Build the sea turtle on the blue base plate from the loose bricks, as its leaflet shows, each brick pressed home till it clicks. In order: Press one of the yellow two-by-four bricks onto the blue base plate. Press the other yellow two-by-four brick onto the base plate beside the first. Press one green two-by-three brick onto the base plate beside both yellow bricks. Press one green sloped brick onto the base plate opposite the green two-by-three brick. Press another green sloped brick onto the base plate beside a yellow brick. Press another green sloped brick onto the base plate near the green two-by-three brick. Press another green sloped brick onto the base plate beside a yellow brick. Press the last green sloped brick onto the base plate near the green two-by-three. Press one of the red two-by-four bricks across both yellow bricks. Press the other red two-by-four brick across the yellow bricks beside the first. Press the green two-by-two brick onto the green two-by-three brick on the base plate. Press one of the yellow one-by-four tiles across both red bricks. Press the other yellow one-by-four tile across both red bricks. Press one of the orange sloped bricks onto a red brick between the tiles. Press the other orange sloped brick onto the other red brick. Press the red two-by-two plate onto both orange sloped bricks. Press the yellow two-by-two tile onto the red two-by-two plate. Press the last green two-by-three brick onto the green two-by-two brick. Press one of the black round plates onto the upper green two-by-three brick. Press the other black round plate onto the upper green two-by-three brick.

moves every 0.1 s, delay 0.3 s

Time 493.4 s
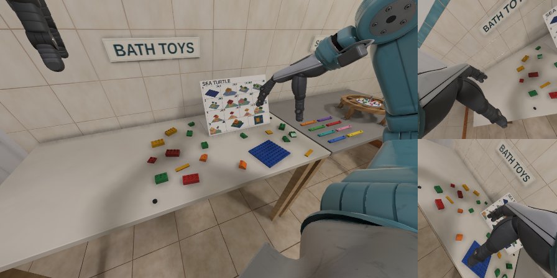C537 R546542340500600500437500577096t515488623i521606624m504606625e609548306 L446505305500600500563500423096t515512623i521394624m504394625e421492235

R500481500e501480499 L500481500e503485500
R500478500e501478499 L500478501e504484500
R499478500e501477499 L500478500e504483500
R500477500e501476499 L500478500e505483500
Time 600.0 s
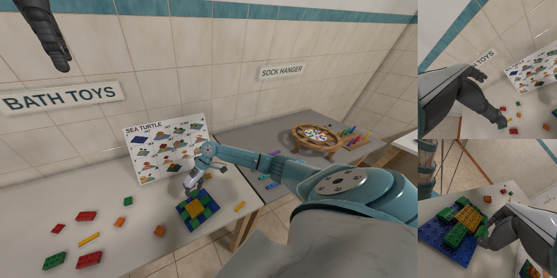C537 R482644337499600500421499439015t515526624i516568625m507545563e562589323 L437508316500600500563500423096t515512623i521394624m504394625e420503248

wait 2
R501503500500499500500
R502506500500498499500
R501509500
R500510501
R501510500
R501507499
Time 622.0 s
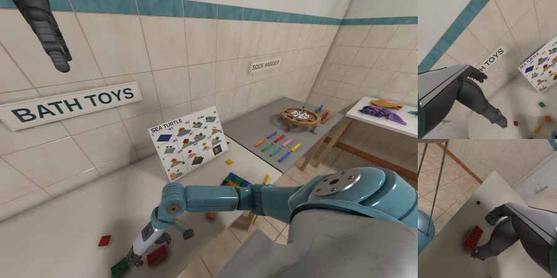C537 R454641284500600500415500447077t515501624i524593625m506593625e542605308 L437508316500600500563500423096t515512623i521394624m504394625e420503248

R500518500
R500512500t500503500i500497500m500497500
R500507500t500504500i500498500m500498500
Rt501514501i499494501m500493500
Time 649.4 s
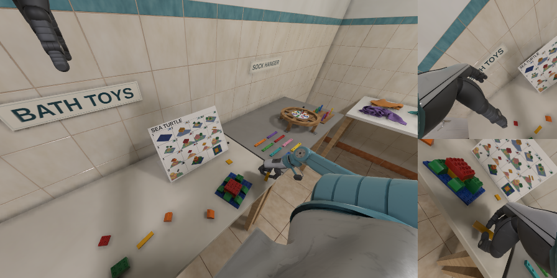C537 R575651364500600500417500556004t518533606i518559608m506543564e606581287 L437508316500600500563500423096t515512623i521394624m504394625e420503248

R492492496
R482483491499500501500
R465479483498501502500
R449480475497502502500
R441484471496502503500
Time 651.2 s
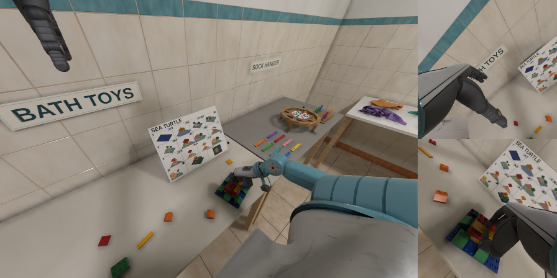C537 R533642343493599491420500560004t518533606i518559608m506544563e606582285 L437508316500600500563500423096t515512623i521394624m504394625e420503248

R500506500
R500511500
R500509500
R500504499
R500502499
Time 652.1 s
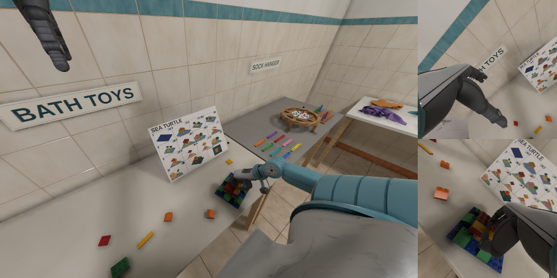C537 R533646343493599491420500560004t518533606i518559608m506544563e605583284 L437508316500600500563500423096t515512623i521394624m504394625e420503249

R499501501
hold
R500502501
hold
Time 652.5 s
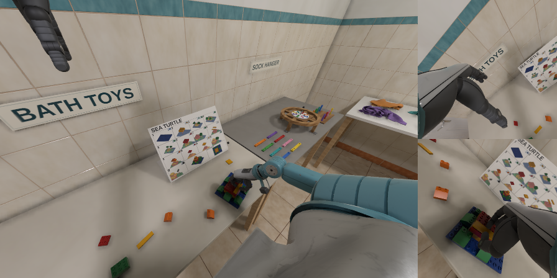C537 R533646344493599491420500560004t518533606i518559608m506544563e605583284 L437508316500600500563500423096t515512623i521394624m504394625e420503249

hold
R501502499
hold
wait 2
R500501500t500502499i501497499
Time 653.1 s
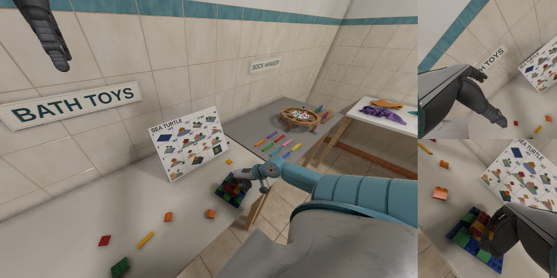C537 R533646344493599491420499560004t518533606i519559608m506544563e605583285 L437508316500600500563500423096t515512623i521394624m504394625e420503248

Rt500499500i500499500
Ri500501500
Rt500498500i500502500
R501500499t500497501i500503500
Rt500497500i500503500
Ri499502500
R499499501i499502500m500500502
R499494501m500500506
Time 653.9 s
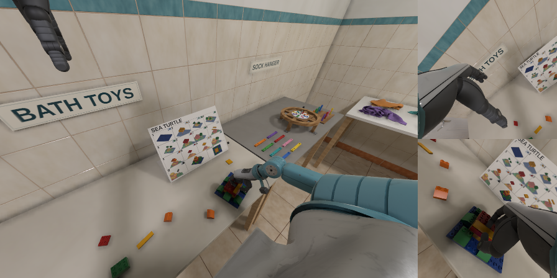C537 R533646343493599491420500560008t518530607i519562608m506544563e605583285 L437508316500600500563500423096t515512623i521394624m504394625e420503248

R500490500501500499500t499503500i500497500m500499511
R500492499505500496500t499505500i500495500
R499497499508500493500i501495500m500500505
R499500499506500495500t500503500i501495500
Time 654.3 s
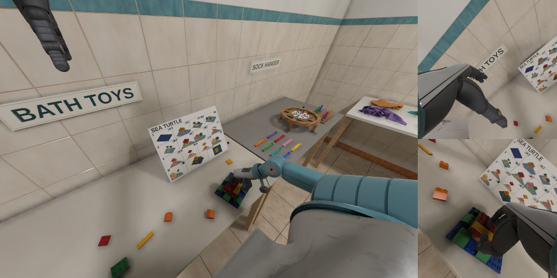C537 R533645344493599491420500560010t518529606i518564608m506544567e605583285 L437508316500600500563500423096t515512623i521394624m504394625e420503248

Rt500502500i500495500
Rt500502500i500495500
R500501500t500502500i500495500
R500503500t500503500i500495499
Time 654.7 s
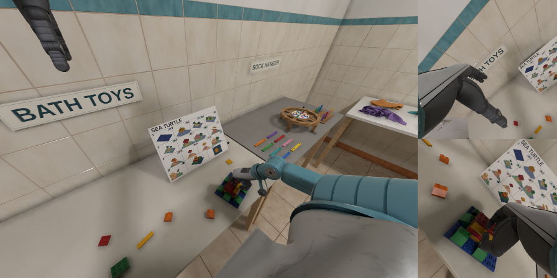C537 R533643344500600500420500560002t517534606i519558608m506543574e605584283 L437508316500600500563500423096t515512623i521394624m504394625e420503248

R500505500t500503500i500497499
R500508500t500503500
R500509500t500504500i500499500
R501511500t500504500
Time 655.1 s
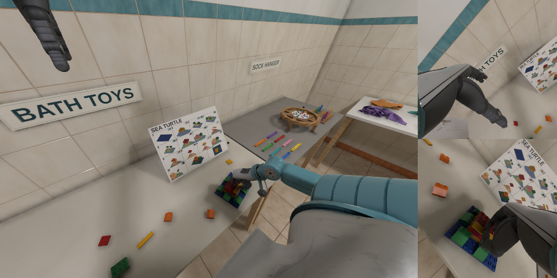C537 R533644344500600499420500560000t517537606i519552608m506543574e605584283 L437508316500600500563500423096t515512623i521394624m504394625e420503248

R501513500
R501511499t501503500
hold
hold
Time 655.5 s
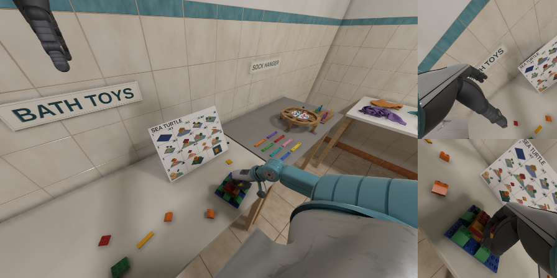C537 R532646345499600500420499560000t517540606i519551606m506543574e604585283 L437508316500600500563500423096t515512623i521394624m504394625e420503249

R501506499t500494501i498511502
R501500499t500495501i498510502
R501488499t501488502i498516502
R499474499t500486501i498518501
R495456500t500491500i499509500
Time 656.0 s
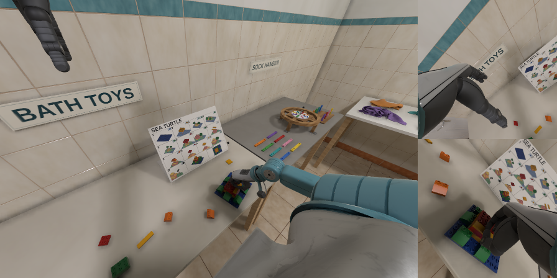C537 R532646344499600500420500560000t517539605i519555606m506543575e604585283 L437508316500600500563500423096t515512623i521394624m504394625e420503249

R489444500i500501500
R477442499500501500500
R467447498t500501500
R461460496i500499500
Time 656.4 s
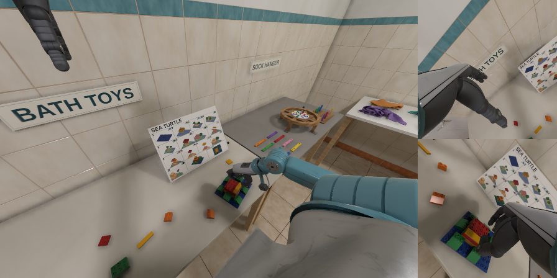C537 R531632344500600500420500560017t517525606i517571608m506543575e606581284 L437508316500600500563500423096t515512623i521394624m504394625e420503249

R458473493499501500500e483479550
R459481492e481476548
R463489491500501500500e476486539
R465495490500501500500e470509527
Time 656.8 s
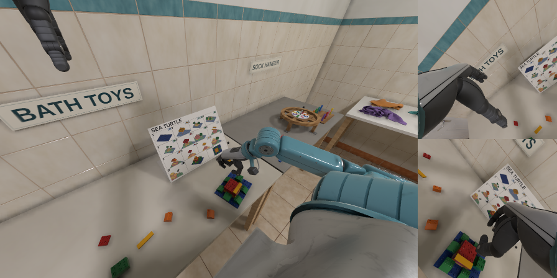C537 R514611342500600499421500561015t517526606i517568608m506543575e602574305 L437508316500600500563500423096t515512623i521394624m504394625e420503248

R465497490
R458500486
R447504480500501500500
R441509474
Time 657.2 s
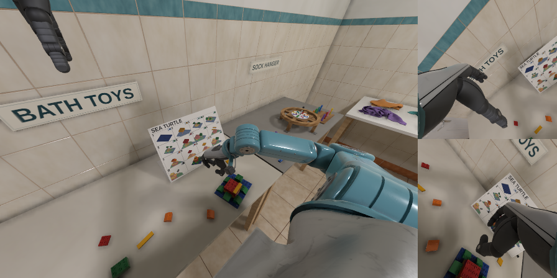C537 R501608338501600499422501562015t517526606i517568608m506543575e593572316 L437508316500600500563500423096t515512623i521394624m504394625e420504249

R441513470
R445518467
R448521466
R451525464
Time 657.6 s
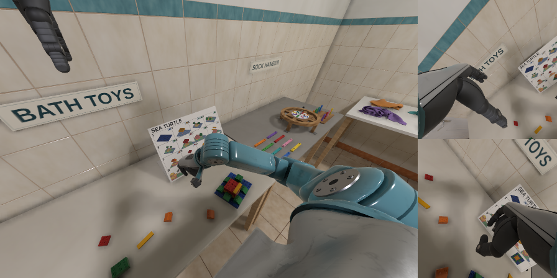C537 R475611327501600499422502563015t517526606i517568608m506543575e559593320 L437508316500600500563500423096t515512623i521394624m504394625e420504248

R454529463
R458533462
R463538462
R471541467e481511476
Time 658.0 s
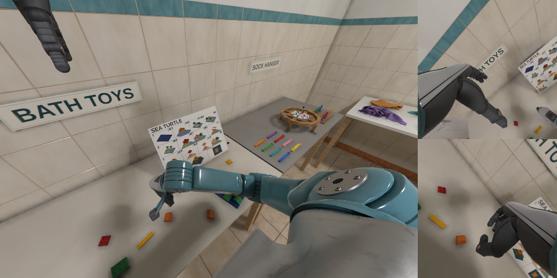C537 R455620314502600499422502563015t517526606i517568608m506543575e542600315 L437508316500600500563500423096t515512623i521394624m504394625e420504248

R480542475e490509481
R489536485
R495525493
R499514498
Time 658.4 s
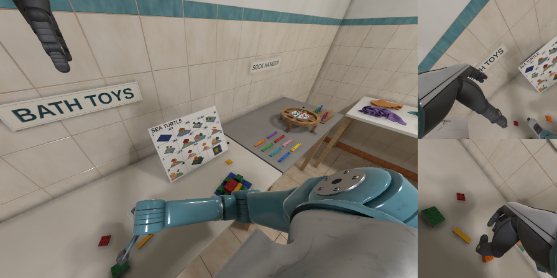C537 R440637299502600500422501563015t517526606i517568608m506543575e528606303 L437508316500600500563500423096t515512623i521394624m504394625e420504249

hold
hold
hold
hold
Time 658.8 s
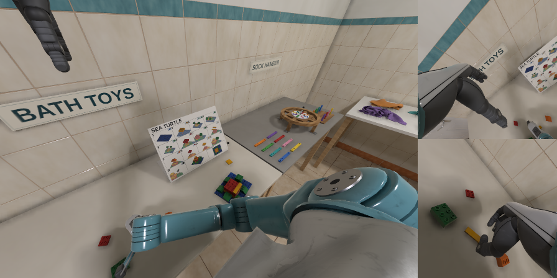C537 R438646296501600500422501563015t517526606i517568608m506543575e527608299 L437508316500600500563500423096t515512623i521394624m504394625e420503249

R500508500500501501500
R500517501
R500522501
R500522500501501501500
R500519500
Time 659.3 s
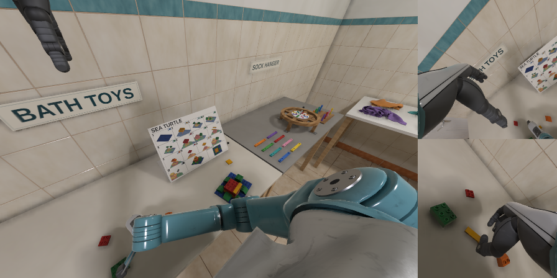C537 R438647296500600499423501563015t517526606i517568608m506543575e528608298 L437508316500600500563500423096t515512623i521394624m504394625e420503248

R500515500500500500500
R500511500
R500507500
R500504500
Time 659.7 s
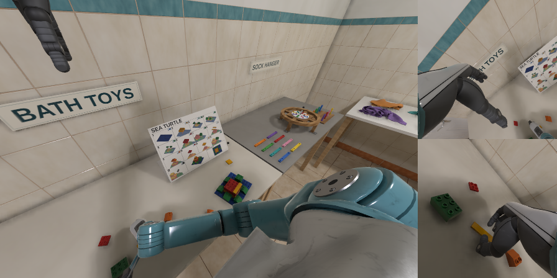C537 R438656296499600500423499564015t517526606i517568608m506543575e530610296 L437508316500600500563500423096t515512623i521394624m504394625e420503249

hold
hold
R501502500
R501501500t500502500i500498501
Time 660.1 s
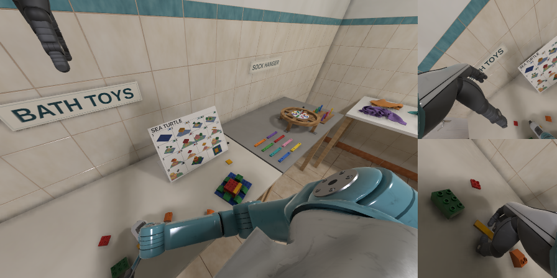C537 R438659296499600500423499564015t517526606i517568607m506543575e529610295 L437508316500600500563500423096t515512623i521394624m504394625e420503249

Rt500504501i500496501
Rt500504500
Rt500503500i500495500
Rt500502500i500495500
Rt500502500
Rt500502500i500496500
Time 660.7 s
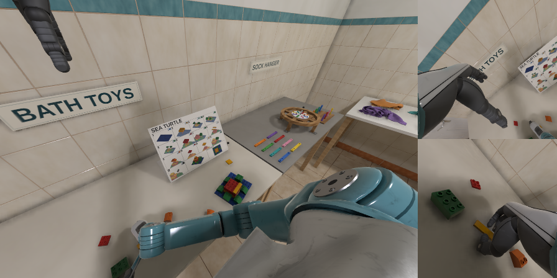C537 R438659296499600500423500564009t517529606i518564608m506543574e530610295 L437508316500600500563500423096t515512623i521394624m504394625e420503249

Rt500503500i500496500
Rt500499500i500499500
Rt500501499i500498499m500500498
Rt501503498i501497498m500500497
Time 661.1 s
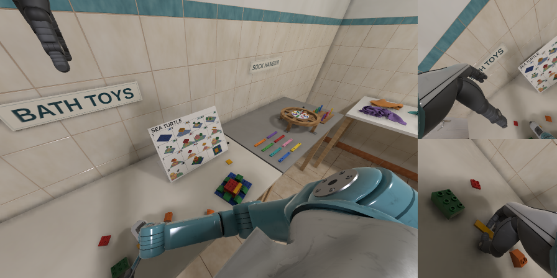C537 R438659296499600500423500564005t517532606i518559608m506543574e530610295 L437508316500600500563500423096t515512623i521394624m504394625e420503249

Rt501504498m500500497
Rt501504498i501495498m500500497
R500498500m500500497
R500494500m500500497
R500491500m500500497
R500491500e499497505
R500489500m500500497
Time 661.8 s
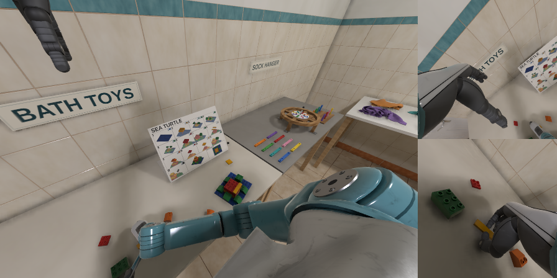C537 R438659296500600500423500564004t518533606i519559607m506543570e530610295 L437508316500600500563500423096t515512623i521394624m504394625e420503248

R500487500
R500489500m500500497
R500493500
hold
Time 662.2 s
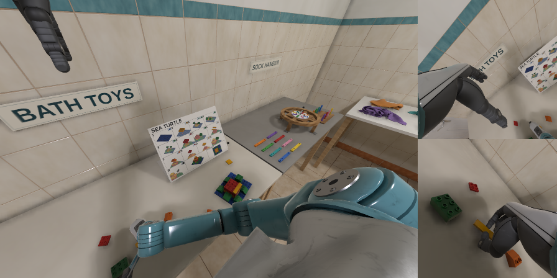C537 R438655296500600500423500564004t518533606i518560607m506544567e529609297 L437508316500600500563500423096t515512623i521394624m504394625e420503249

R500499500m500501499
hold
hold
hold
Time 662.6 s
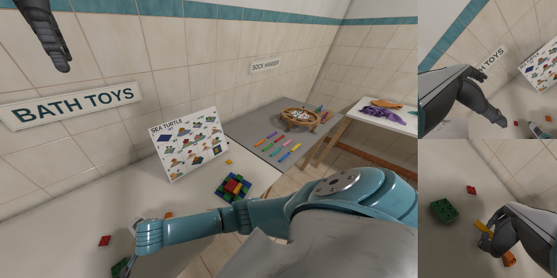C537 R438651296500600500423500564004t518533606i518560607m506544564e529609297 L437508316500600500563500423096t515512623i521394624m504394625e420504249

R500488501
R501474502
R503458506
R506446512e493490518
R511441518e495486523
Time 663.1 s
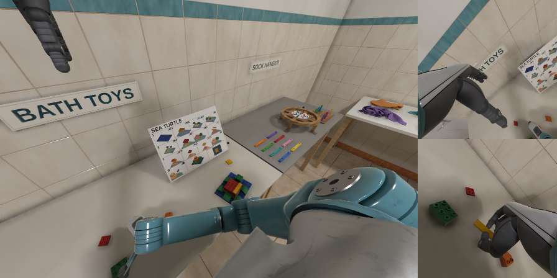C537 R438648296500600500423500564004t518533606i518560607m506544563e529609298 L437508316500600500563500423096t515512623i521394624m504394625e420504249

R517444524e499485524
R523449531
R529455536
R534462538
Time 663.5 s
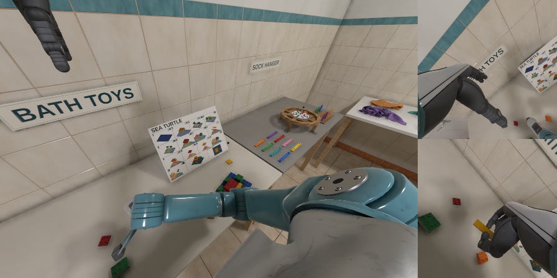C537 R442625302499600500423499564004t518533606i518560607m506544563e527605304 L437508316500600500563500423096t515512623i521394624m504394625e420504248

R539468540
R544475540
R547482539t499503499
R551489537
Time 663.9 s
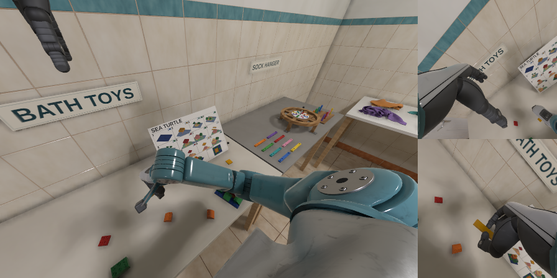C537 R455606318499600500423500564004t518533606i518560607m506544563e533598315 L437508316500600500563500423096t515512623i521394624m504394625e420503248

R553495535500499500500
R555502531500498500500
R557509528500498499500
R556517524500498499500
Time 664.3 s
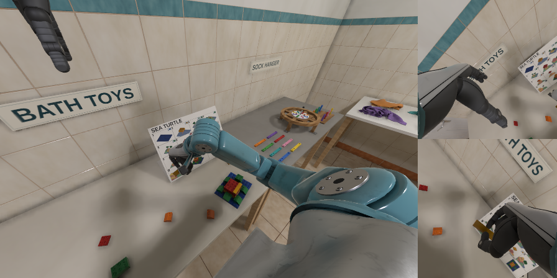C537 R477599334499600500423499564004t518533606i518559607m506544563e552593322 L437508316500600500563500423096t515512623i521394624m504394625e420503248

R554524520500497499500
R551533515500497500500e548491462
R546542512500498500500
R538551508500499499500
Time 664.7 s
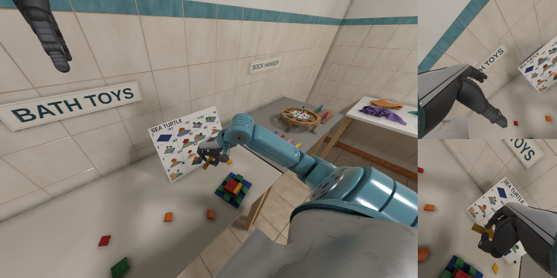C537 R501604346500600500421500561004t518533607i519559607m506544563e582585316 L437508316500600500563500423096t515512623i521394624m504394625e420503248

R529556505501499499500
R518555502
R510548500
R505534500
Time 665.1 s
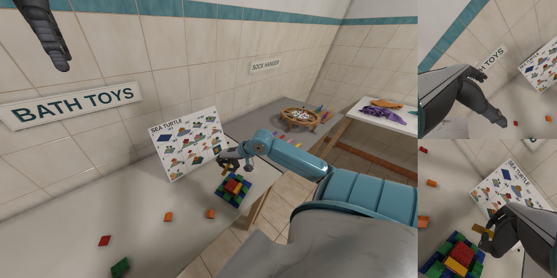C537 R520626351499600500418500558004t518533607i519559607m506544563e599585296 L437508316500600500563500423096t515512623i521394624m504394625e420503248

R502521500
R500510499
hold
hold
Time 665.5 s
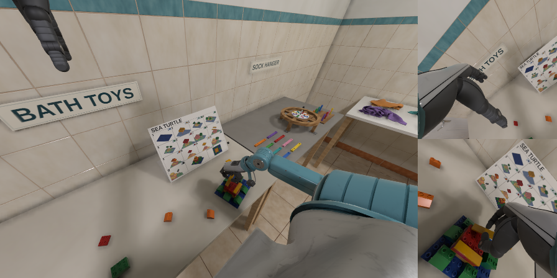C537 R523641351500600500418500558004t518533607i519559607m506544563e598589291 L437508316500600500563500423096t515512623i521394624m504394625e420503248

hold
hold
hold
hold
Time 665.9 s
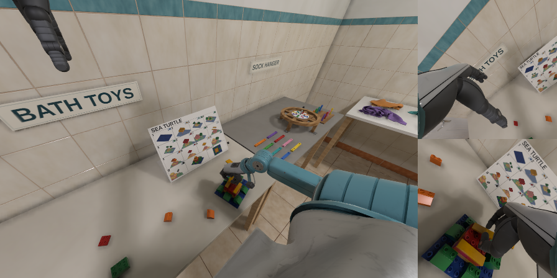C537 R523643351500600500418500558004t518533607i519559607m506544563e598590291 L437508316500600500563500423096t515512623i521394624m504394625e420503248

R500495501496500503500
R500491502491501506500
R500492502488503508500
R500496502487504509500
R500502502491502507500
R500508500496501504500
